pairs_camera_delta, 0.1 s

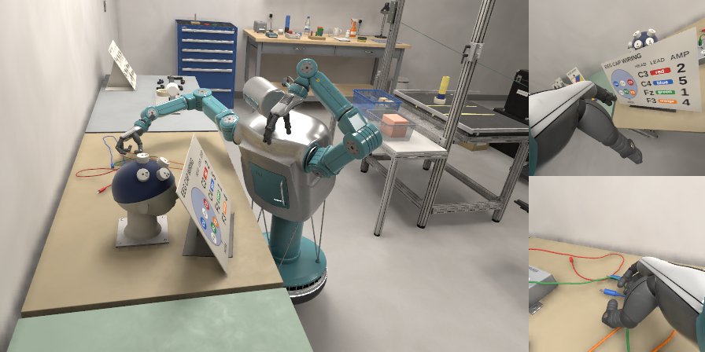R -581 -90 1766, 19 95 -24, -93 10 -36, 17, tips 17 24 106, 17 69 107, 6 44 74. L 45 -132 1320, -8 89 45, 63 -30 72, 96, tips 15 12 123, 21 -106 124, 4 -106 125. Base. Camera 793, 8 -89 -45

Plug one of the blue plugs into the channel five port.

R: position x=-11 y=+14 z=-16 grip=+1 thumb thumb_x=+0 thumb_y=+0 thumb_z=+0 index index_x=+0 index_y=+0 index_z=+0 middle middle_x=+0 middle_y=+0 middle_z=+0 | L: position x=+0 y=+0 z=+0 | base forward=+0 left=+0 turn_left=+0.0
